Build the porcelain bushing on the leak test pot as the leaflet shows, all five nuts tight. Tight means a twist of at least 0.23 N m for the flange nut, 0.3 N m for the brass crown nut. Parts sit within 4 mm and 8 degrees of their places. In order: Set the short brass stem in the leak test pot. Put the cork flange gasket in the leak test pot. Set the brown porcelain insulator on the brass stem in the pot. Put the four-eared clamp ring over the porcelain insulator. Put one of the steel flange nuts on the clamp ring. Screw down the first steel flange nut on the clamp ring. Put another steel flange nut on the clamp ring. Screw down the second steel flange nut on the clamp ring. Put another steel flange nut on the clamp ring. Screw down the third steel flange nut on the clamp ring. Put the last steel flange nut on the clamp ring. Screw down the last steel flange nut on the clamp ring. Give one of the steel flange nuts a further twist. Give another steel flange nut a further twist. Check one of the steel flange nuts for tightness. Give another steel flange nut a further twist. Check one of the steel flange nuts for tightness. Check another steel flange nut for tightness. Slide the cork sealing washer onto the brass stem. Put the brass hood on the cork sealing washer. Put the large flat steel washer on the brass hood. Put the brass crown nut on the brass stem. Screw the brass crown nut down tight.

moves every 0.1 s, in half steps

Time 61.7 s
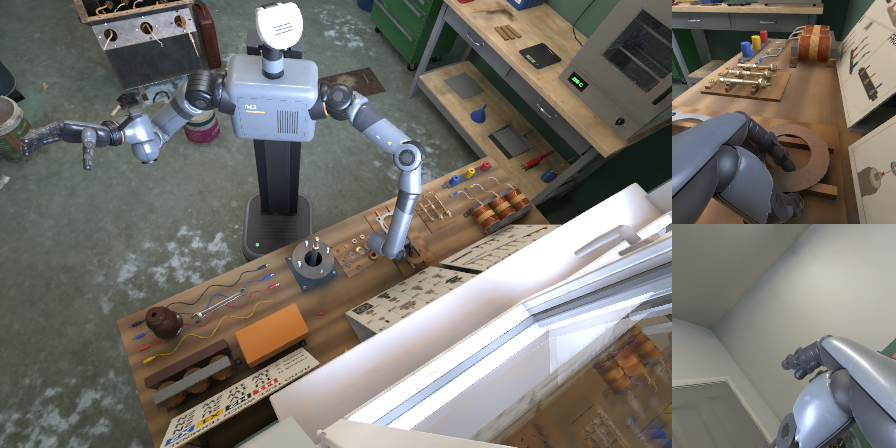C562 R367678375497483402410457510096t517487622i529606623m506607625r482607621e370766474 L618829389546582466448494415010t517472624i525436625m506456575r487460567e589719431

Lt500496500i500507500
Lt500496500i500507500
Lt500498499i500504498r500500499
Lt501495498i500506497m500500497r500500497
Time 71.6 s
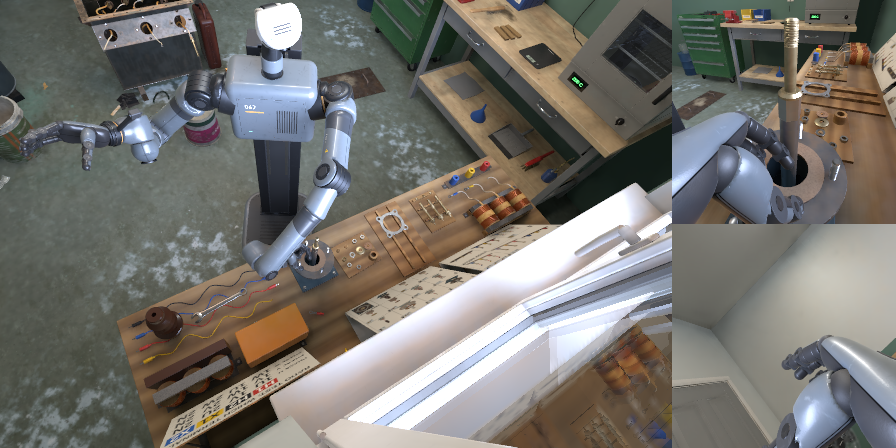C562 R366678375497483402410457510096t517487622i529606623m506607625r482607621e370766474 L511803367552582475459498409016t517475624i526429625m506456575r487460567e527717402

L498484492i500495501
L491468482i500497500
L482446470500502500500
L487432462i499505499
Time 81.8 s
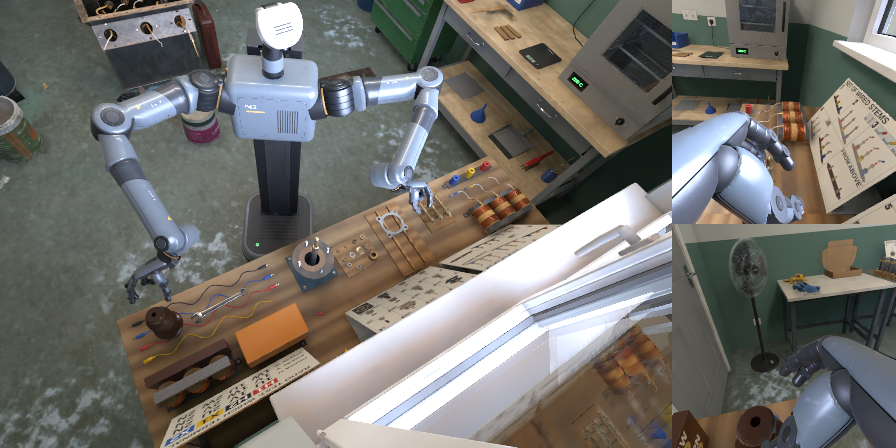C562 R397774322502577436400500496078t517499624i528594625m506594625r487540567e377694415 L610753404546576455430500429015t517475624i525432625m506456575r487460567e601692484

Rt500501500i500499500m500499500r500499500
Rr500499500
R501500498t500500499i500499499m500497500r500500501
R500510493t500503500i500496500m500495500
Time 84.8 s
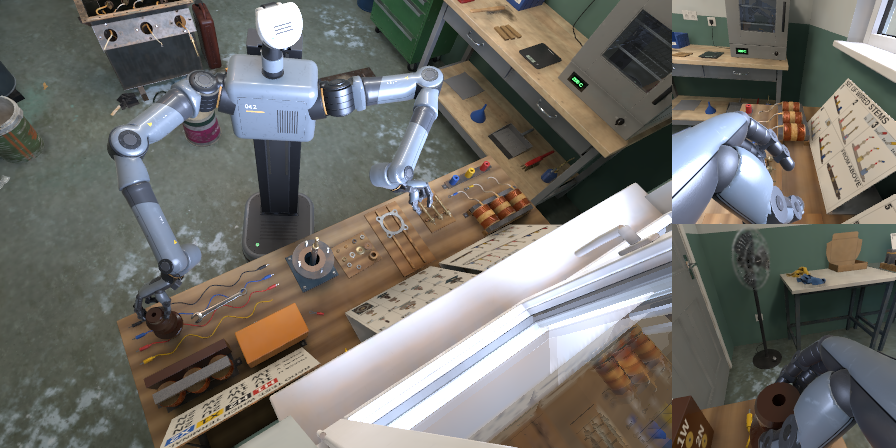C562 R398789312502577436400500496043t517514624i526574625m506574625r487540566e385705407 L610752404546576455430500429015t517475624i525432625m506456575r487460567e601692484

Rt503540488i499481495m500483494
Rm500483494r500500497
Rt505539488i498479495m500479493r500500497
Rt505538488r500500497
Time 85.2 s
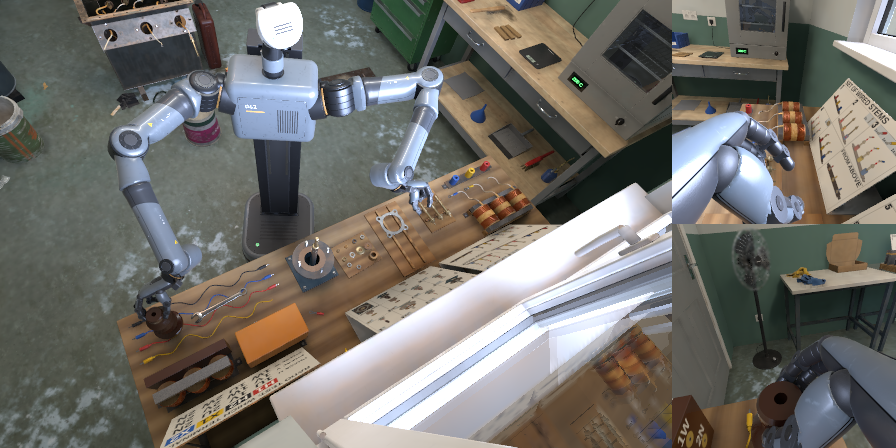C562 R398789312502577436400500496039t516518623i526574625m506574624r487540562e385705407 L610753404546576455430500429015t517475624i525432625m506456575r487460567e601692484

Rr500500497
hold
Rt506539487i498479494m500480493r500501497
R500494500
R500480500
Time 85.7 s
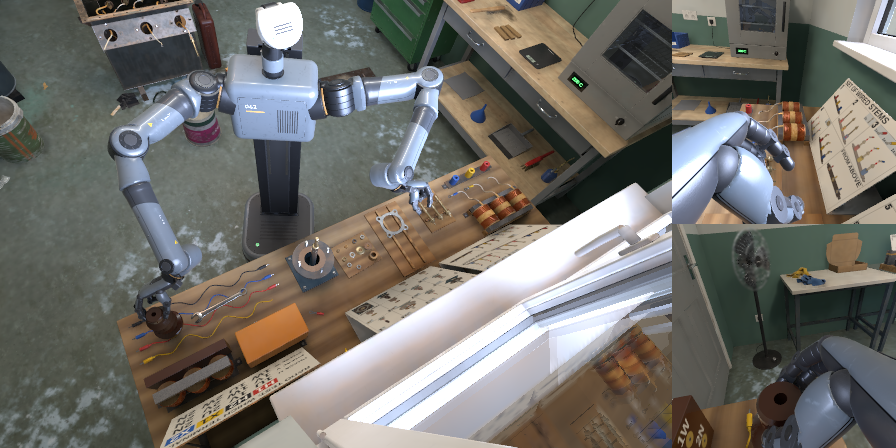C562 R398789312502577436400499496039t516518623i526573625m506573625r487541558e385704407 L610753404546576455430500429015t517475624i525432625m506456575r487460567e601692484

R500462500r500501499
R502440501
R505418506
R512400511498498499500
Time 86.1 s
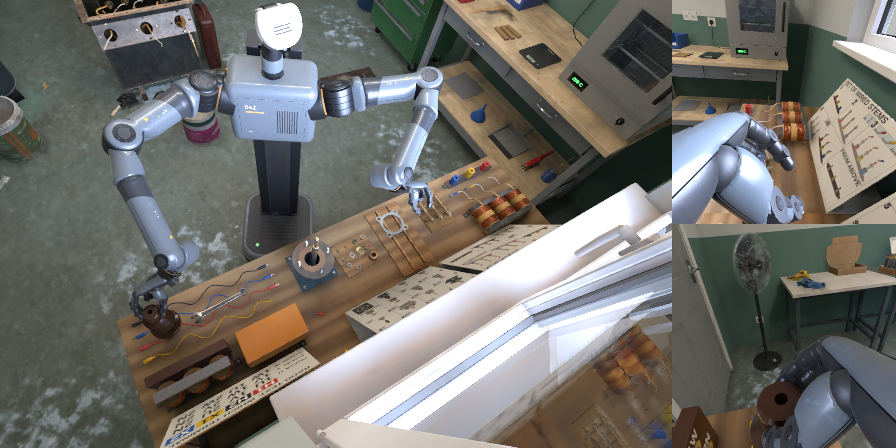C562 R398779312502577436400500496039t516518623i526574625m506573625r487542557e383699409 L610753404546576455430501429015t517475624i525432625m506456575r487460567e601692484

R531402519500492500500
R552418531500486500500
R570434539500484500500
R580444543500482500500e501462513
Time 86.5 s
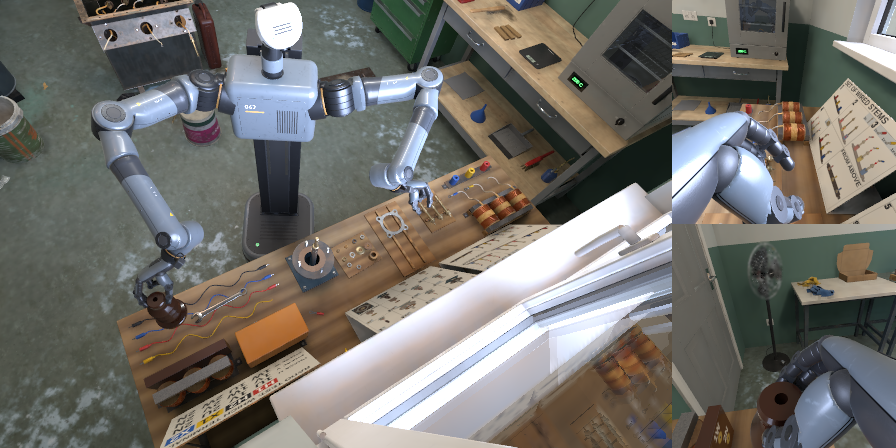C562 R408762318508577436401500488039t515518623i526574625m506574625r487542557e379690414 L610752404546576455430501429015t517475624i525432625m506456575r487460567e601692484

R585450547500480500500t507538487m500479492r500501499
R583452548500478500500
R583452548500478500500
R582452547498480499500
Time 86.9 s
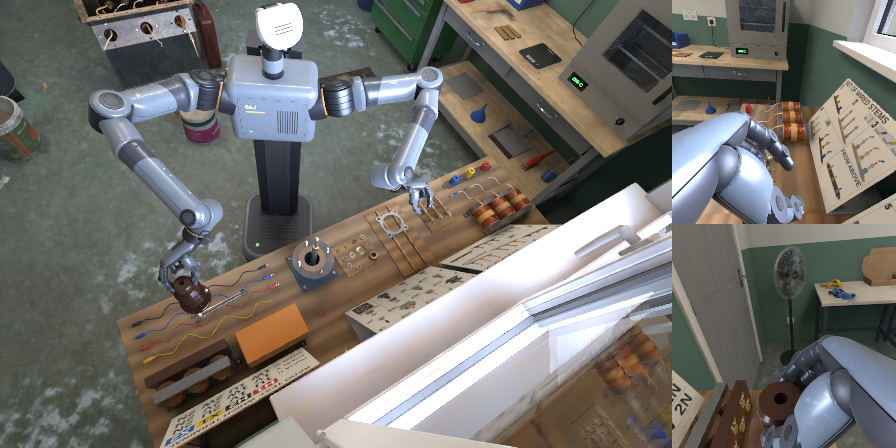C562 R427752327518577439404500472039t517518623i526574625m506573625r486543556e380683416 L610753404546576455430501429015t517475624i525432625m506456575r487460567e601693484

R582454547498480499500
R585454547500478500500
R583452548500480500500
R583452548500480500500
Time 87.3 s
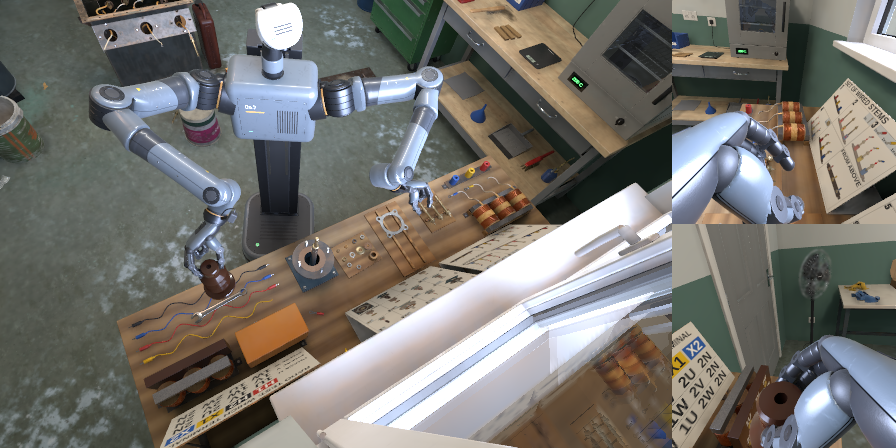C562 R445743337527577442409500458039t517518623i526574625m506573625r486543556e383679416 L610753404546576455430501429015t517475624i525432625m506456575r487460567e601693484

R582454547500480500500e524474497
R582454547500478500500e526472498
R582452547500478500500e527476497
R582452547500480500500e531478495
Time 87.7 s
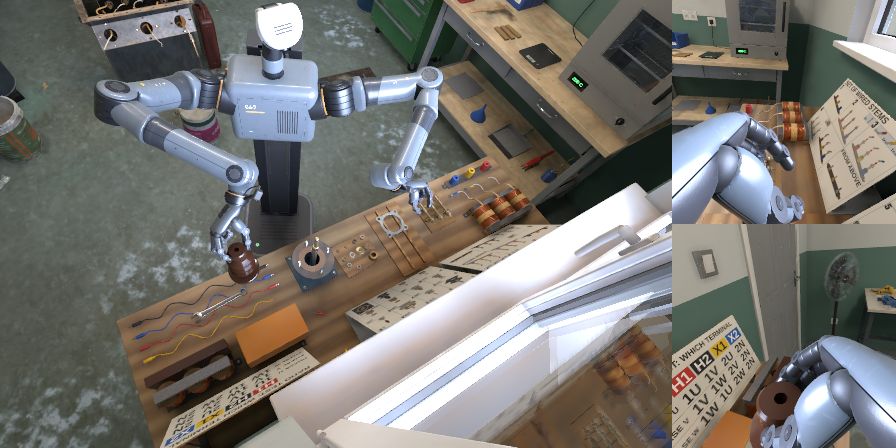C562 R464734347535577447417499444039t517518623i526574625m506573625r486543556e388674415 L610753404546576455430500429015t517475624i525432625m506456575r487460567e601692484

R580454546501480498500e532478496
R582454547501478498500e534478497
R582452547498478499500e534478497
R580452546498480499500e538480495
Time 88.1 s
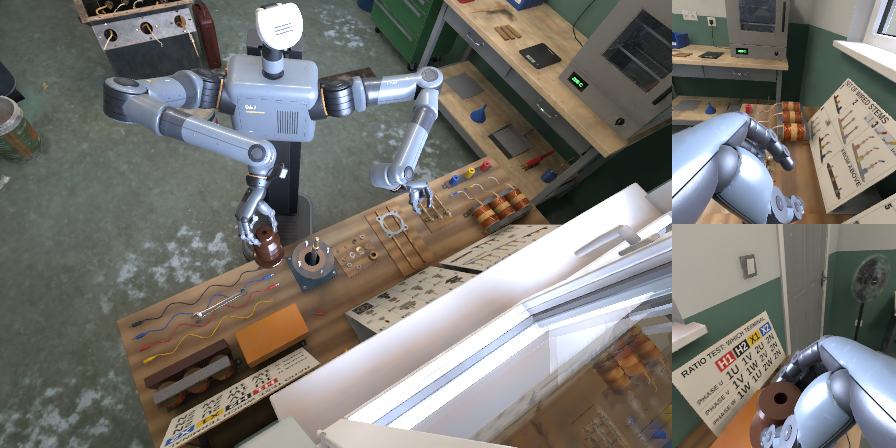C562 R482724357544577453427500432039t517518623i526574625m506573625r486543556e396669414 L610753404546576455430501429015t517475624i525432625m506456575r487460567e601693484

R580452546500480500500e539480496
R580452546501478498500e543480498
R580458546501480498500
R576468545500484500500
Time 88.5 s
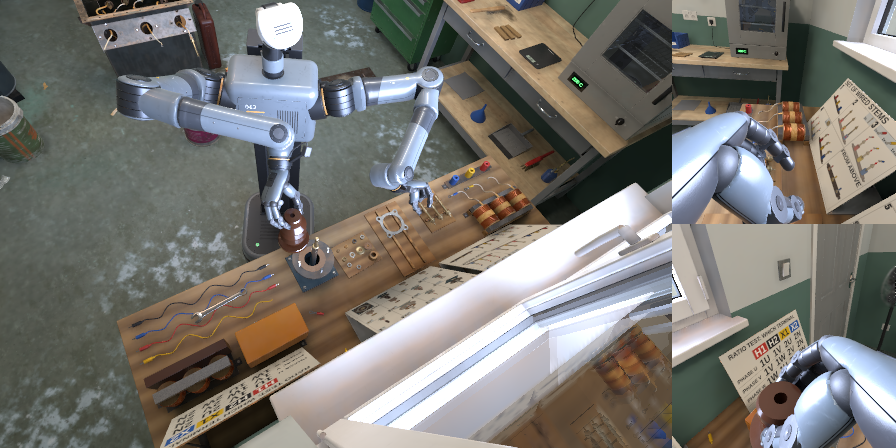C562 R500716366550577460438500422039t517518623i526574625m506573625r486543556e406665413 L610753404546576455430500429015t517475624i525432625m506456575r487460567e601692484

R572480543498488499500
R566496538
R556506532
R542506524500498500500
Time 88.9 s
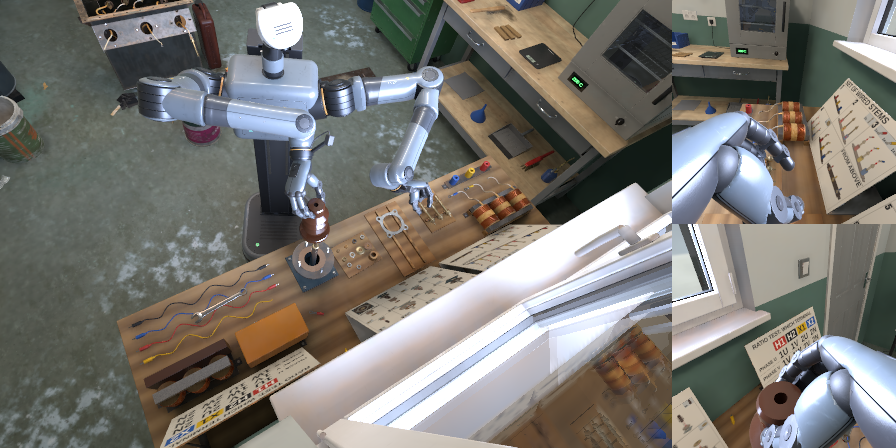C562 R515715374552577462442500419039t517518623i526574625m506573625r486543556e419663411 L610753404546576455430500429015t517475624i525432625m506456575r487460567e601692484

R525504517
R508500510
hold
R496494502
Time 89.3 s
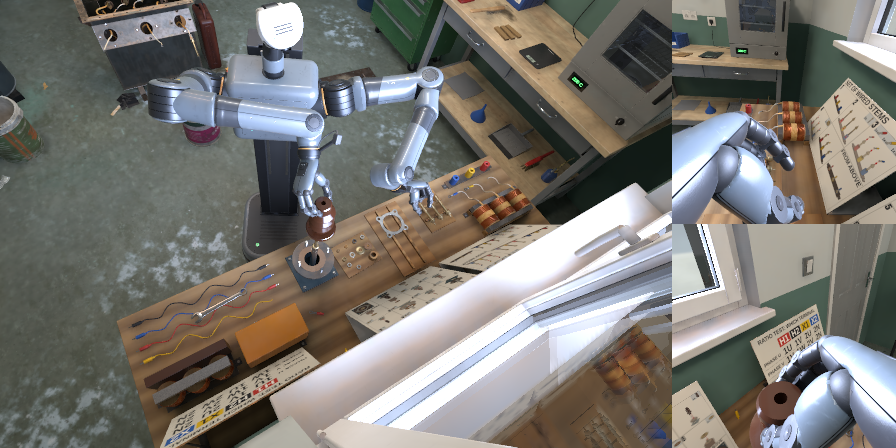C562 R519716376552577463442500418039t517518623i526574625m506573625r486543556e423663411 L610753404546576455430500429015t517475624i525432625m506456575r487460567e601692484

hold
hold
hold
R498494503
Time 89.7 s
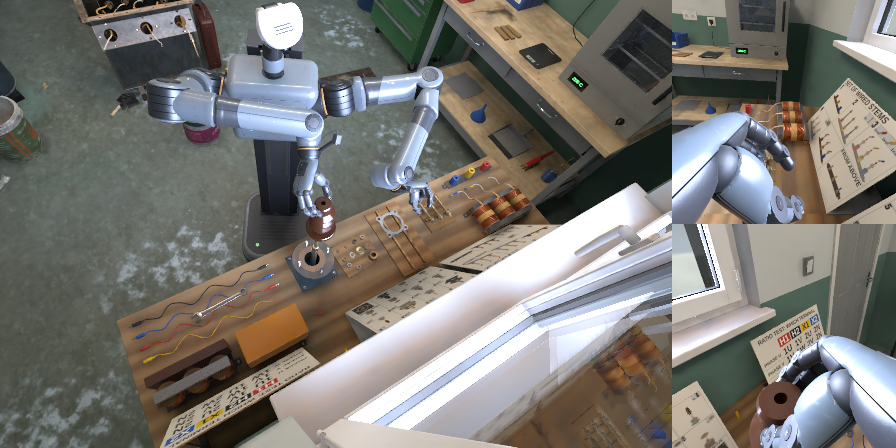C562 R519716376552577463443500418039t517518623i526574625m506573625r486543556e422663411 L610753404546577455430500429015t517475624i525432625m506456575r487460567e601692484

hold
hold
R497506500499500502500
R498518496497500505500
